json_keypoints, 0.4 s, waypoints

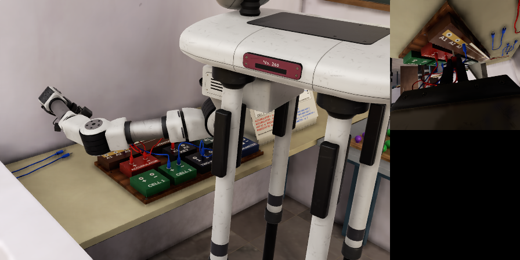R 761 4 933, -46 -57 -68, 77 -64 1, 10. Base. Camera -440 1020 1676, 55 -72 -42, -79 -61 3
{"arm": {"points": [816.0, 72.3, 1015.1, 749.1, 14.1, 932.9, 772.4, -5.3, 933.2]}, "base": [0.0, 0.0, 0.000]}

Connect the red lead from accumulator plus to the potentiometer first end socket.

{"arm": {"points": [819.0, 73.6, 978.5, 753.2, 8.9, 901.1, 768.8, -4.0, 901.3]}, "base": [-0.7, 0.3, 0.000]}
